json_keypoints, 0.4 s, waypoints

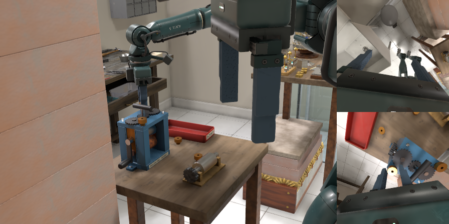R 531 -399 165, 0 0 -100, -8 100 0, 33. L 455 382 414, 0 0 -100, 0 -100 0, 110. Base. Camera 577 769 561, -10 -93 -35, -99 12 -4
{"right": {"points": [531.1, -399.4, 285.1, 533.5, -425.8, 165.1, 529.2, -372.7, 165.1]}, "left": {"points": [454.7, 381.9, 534.2, 454.8, 317.1, 414.1, 454.7, 447.1, 414.2]}, "base": [0.0, 0.0, 0.000]}

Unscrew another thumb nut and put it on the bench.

{"right": {"points": [531.1, -399.3, 285.1, 532.0, -409.4, 165.1, 530.6, -389.2, 165.1]}, "left": {"points": [454.7, 382.0, 534.2, 454.8, 317.0, 414.2, 454.7, 447.0, 414.3]}}
